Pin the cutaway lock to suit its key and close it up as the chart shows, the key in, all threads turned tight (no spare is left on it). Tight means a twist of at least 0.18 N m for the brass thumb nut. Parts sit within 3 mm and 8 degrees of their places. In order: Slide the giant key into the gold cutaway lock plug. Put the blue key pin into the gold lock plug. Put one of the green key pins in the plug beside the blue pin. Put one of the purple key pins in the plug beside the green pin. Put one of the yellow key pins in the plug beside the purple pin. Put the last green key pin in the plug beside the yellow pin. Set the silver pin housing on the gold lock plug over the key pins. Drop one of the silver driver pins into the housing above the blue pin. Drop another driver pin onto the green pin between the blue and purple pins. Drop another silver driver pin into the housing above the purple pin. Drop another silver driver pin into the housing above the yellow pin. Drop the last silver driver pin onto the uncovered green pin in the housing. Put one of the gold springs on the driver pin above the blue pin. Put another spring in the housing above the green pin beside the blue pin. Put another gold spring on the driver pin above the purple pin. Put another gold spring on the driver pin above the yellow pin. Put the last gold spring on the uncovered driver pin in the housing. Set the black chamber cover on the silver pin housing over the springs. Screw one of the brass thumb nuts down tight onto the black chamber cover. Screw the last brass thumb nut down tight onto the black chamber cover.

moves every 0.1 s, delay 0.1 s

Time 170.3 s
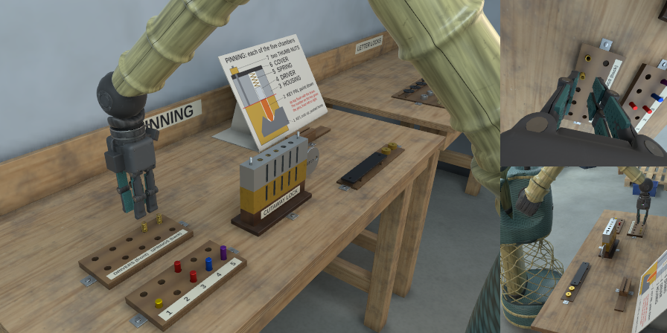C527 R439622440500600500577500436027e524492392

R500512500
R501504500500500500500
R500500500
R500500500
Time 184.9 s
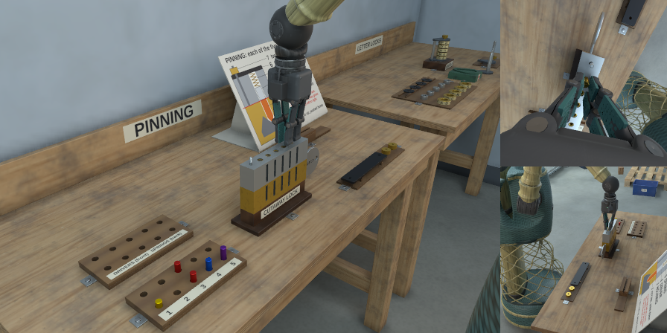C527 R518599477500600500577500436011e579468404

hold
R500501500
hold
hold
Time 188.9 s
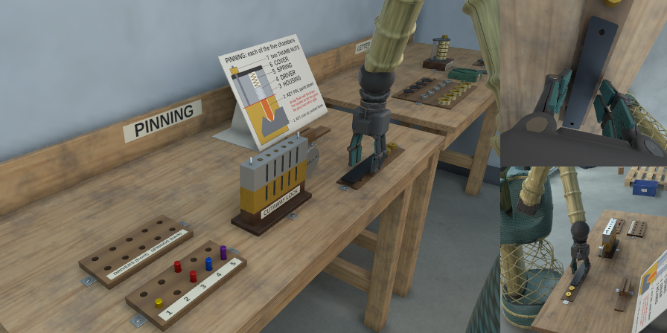C527 R574635513500600500577500436052e575482439

R500500499501500500460
R500500499501500500460
R500499500500500500460
R500499500500500500490
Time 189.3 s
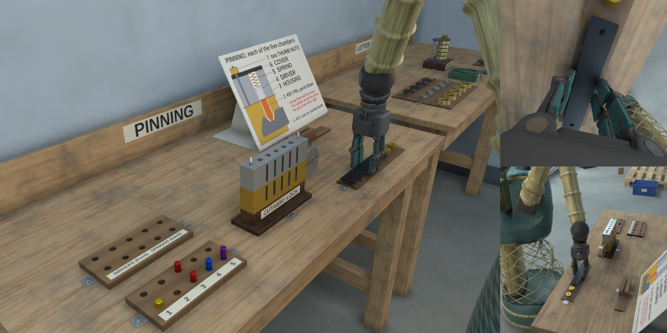C527 R574635513500600500577500436037e575482439

R500498500500500500490
R499489499500500500490
R498477498e498491483
R494464494e496486472
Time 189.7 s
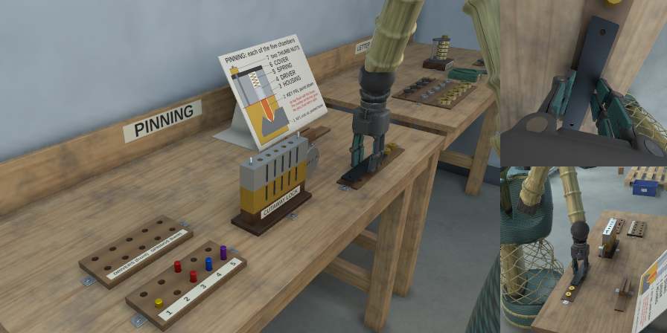C527 R574634513500600500577500436037e575482437

R487455490e494483463
R480455486e490484459
R474459482e488487459
R470465480e487490460
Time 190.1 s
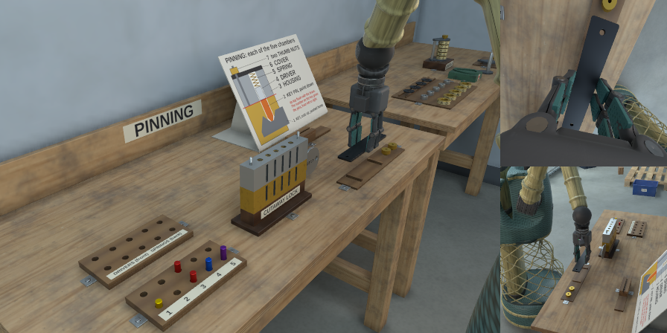C527 R569616509500600501577500436037e573475422

R467468478e487492461
R465471475e486494462
R463474474e486496463
R462477474e483499464
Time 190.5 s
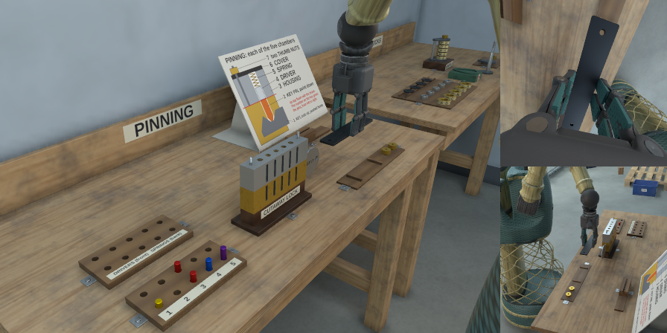C527 R557603501501600501577500436037e567471404

R461479474e471504459
R460481473e470506460
R459482472e480505464
R460483472499499501500e486504467
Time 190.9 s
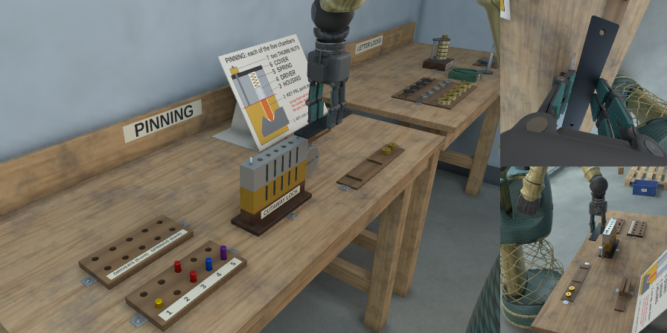C527 R538592488501600501577500436037e556472386

R460485473e488505469
R458490473e495503476
R460496473e496502481
R469507479
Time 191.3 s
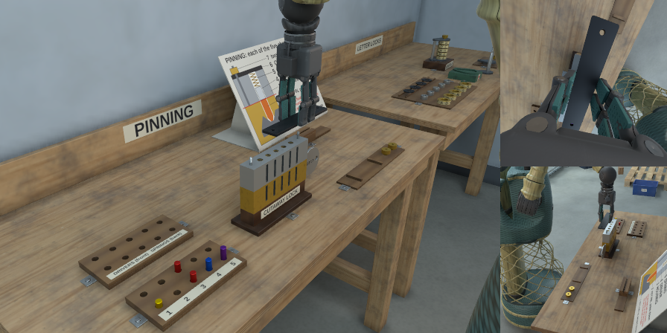C527 R520586475500600500577500436037e551474372

R479517486
R490520494
R498516499
R500508500
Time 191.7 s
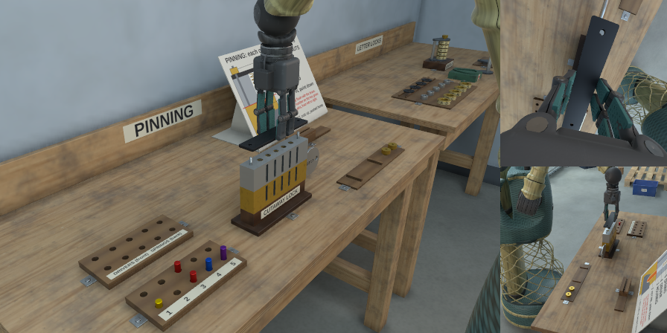C527 R511592468500600500577500436037e547476369

R500502499
hold
hold
hold
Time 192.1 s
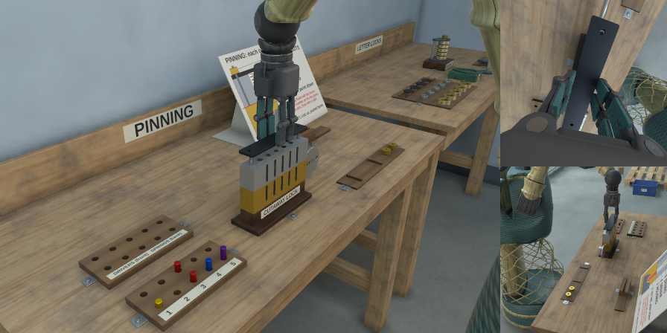C527 R511594468500600500577500436037e547476370

R501500500
R502502500
R502504500
R500505500
R500505499
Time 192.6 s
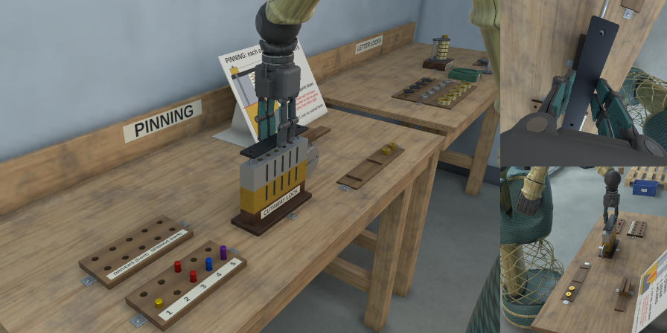C527 R511595468500600500577500436037e547476371

R500504499e495503499
R500504500e495503500
R500505500e498501501
R500505500e499500502
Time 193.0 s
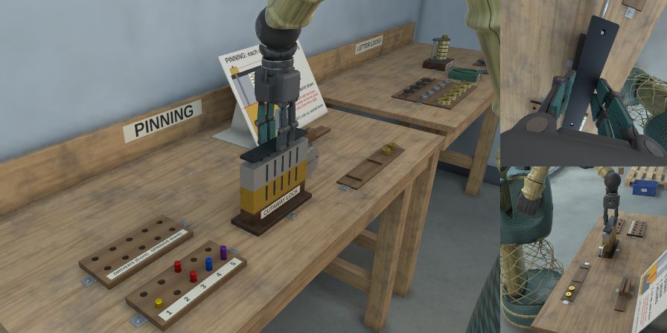C527 R511597468500600500577500436037e545477371

R500505499
R500505499
R500505499
R500504500500500500500
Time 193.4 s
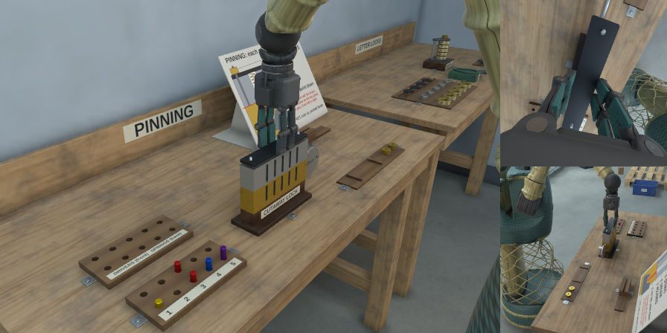C527 R511599468500600500577500436038e545477372

hold
R500500500
hold
hold
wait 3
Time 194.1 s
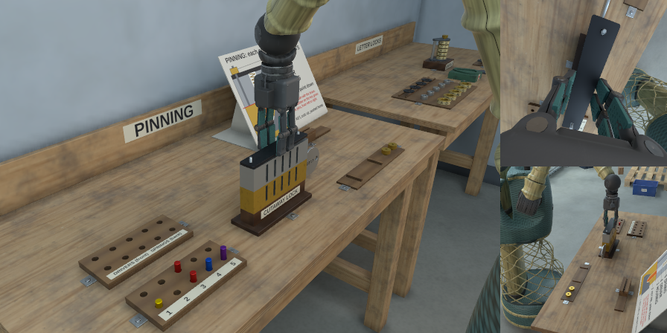C527 R511600468500600501577500436037e544477372

R501500499
hold
R501500499
hold
R500500499
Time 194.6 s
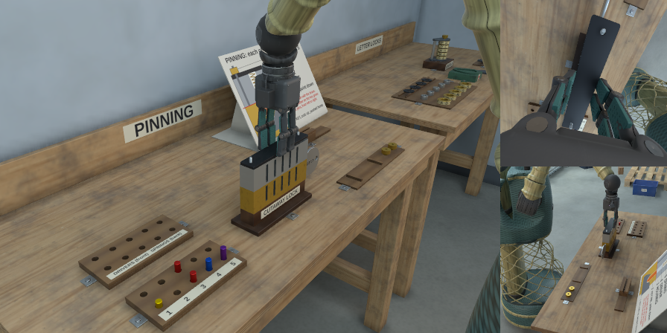C527 R511600468500600500577500436037e545477372

R499500499
hold
R501500500
R502500501
R501500501
R500500500
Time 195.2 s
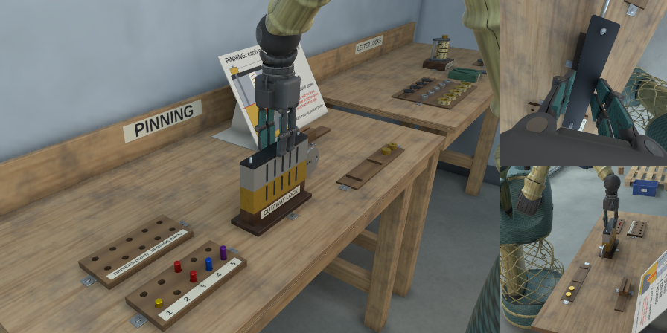C527 R511600468499600500577500436037e545477373

hold
hold
R500501499
hold
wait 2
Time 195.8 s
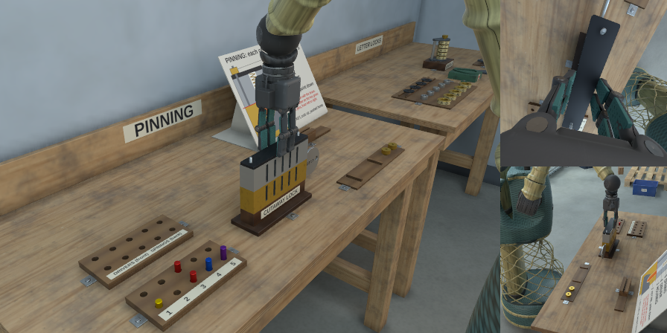C527 R511600468499600500577500436037e545477373

hold
R500501500
hold
R500502500
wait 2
R500499500500500500500
hold
